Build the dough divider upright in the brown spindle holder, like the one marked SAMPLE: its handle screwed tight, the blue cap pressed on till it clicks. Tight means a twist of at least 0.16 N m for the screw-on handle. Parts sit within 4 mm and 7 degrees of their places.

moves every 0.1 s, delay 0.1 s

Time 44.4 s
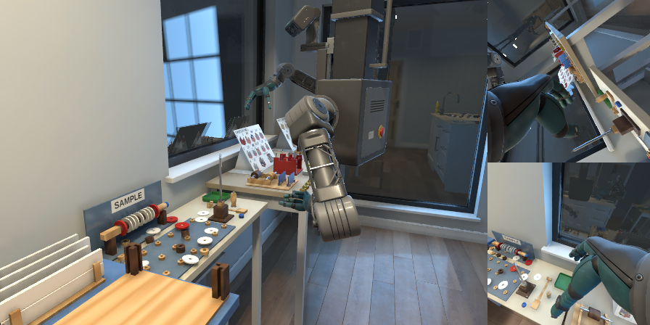C512 R519519648485591460407500536096t515488623i521606624m504606625r487607622e631515673 L546609562410503544456499410045t515483624i524423626m507423625r490460566e557575436

L512498495
hold
hold
hold
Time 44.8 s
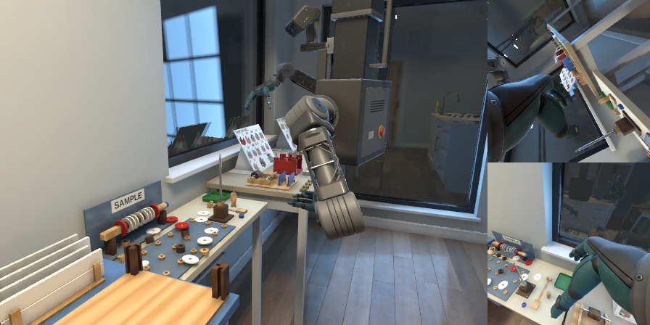C512 R519519648485591461407500536096t515488623i521606624m504606625r487607622e631515673 L552607558410503544456499410045t515483624i524423626m507423625r490460566e558573435

L500500500
B499504503
B497512509
B494522516
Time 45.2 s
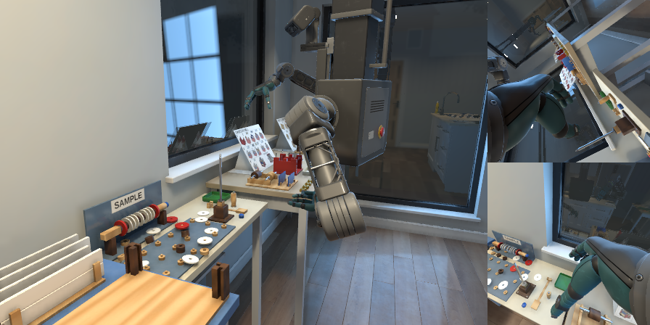C512 R518519647485591461406500535096t515488623i521606624m504606625r487607622e630515673 L552607558410503544456499410045t515483624i524423626m507423625r490460566e558573434

B492531522
B491539528
B490546533
B490553538
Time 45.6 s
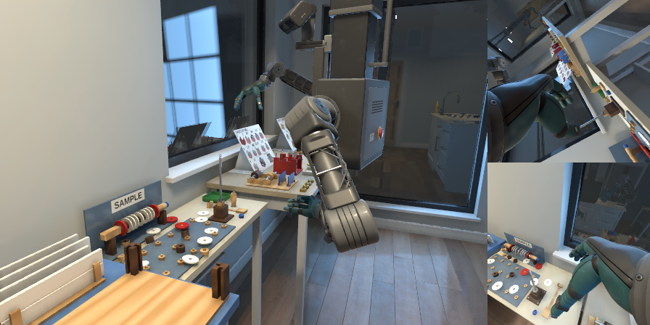C512 R504519628488591460404500529096t515488623i521606624m504606625r487607622e616515663 L544607541407503537463499407045t515483624i524423626m507423625r490460566e559573420

B491559541
B492564544
B493567546
B495569548
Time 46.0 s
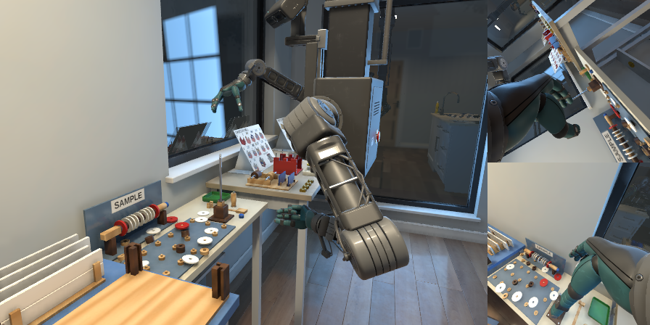C512 R481519592493591458401500516096t515488623i521606624m504606625r487607622e589515643 L532607511403502525475499403045t515483624i524423626m507423625r490460566e562573395

B498569548
B500568547
B503566546
B505562543
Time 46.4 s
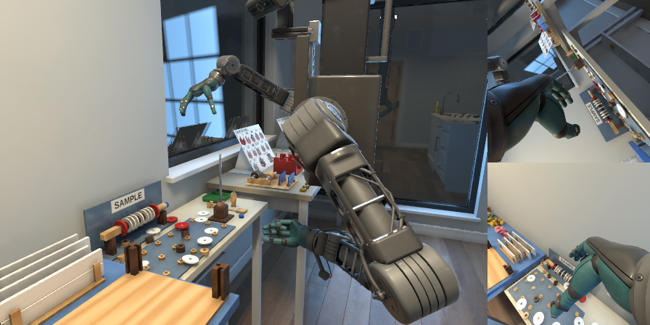C512 R456519550499591458400500502096t515488623i521606624m504606625r487607622e557515615 L518607477401502511489499401045t515483624i524423626m507423625r490460566e566573366

B506556540
B507550535
B508542531
B507534525
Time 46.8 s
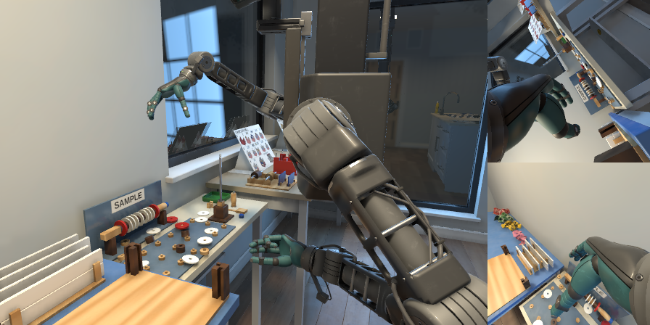C512 R438519515504591458400500490096t515488623i521606624m504606625r487607622e530515590 L508607450400503499501499400045t515483624i524423626m507423625r490460566e569573344

B505526519
B504518512
B503508506
hold
